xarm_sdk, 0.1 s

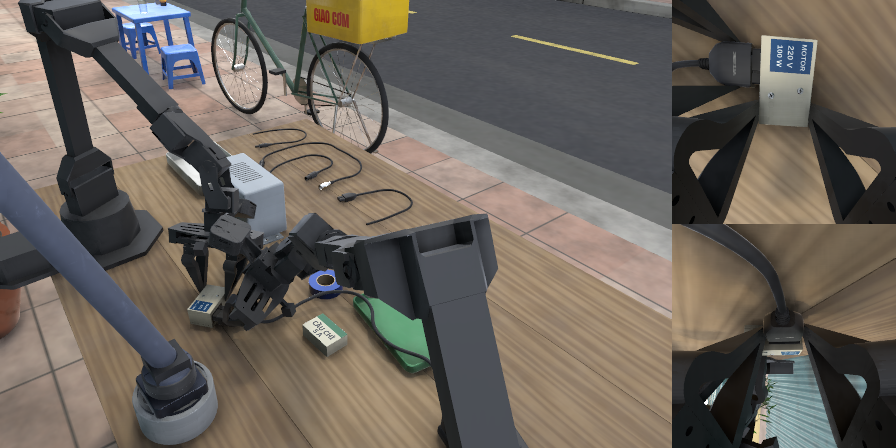R 138 100 28, -37 57 -73, -82 -57 -3, 33. L 143 161 27, -23 -20 -95, -58 81 -3, 40. Camera -115 -482 577, 52 66 -54, 78 -63 -1
right.set_servo_cartesian([138.3, 99.6, 27.7, -177.7, 42.9, -53.4])
right.set_gripper_position(423)
left.set_servo_cartesian([142.5, 160.7, 26.8, -178.0, -18.0, -145.2])
left.set_gripper_position(509)

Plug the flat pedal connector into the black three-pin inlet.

right.set_servo_cartesian([136.4, 102.4, 27.6, -177.3, 43.7, -53.1])
right.set_gripper_position(369)
left.set_gripper_position(452)
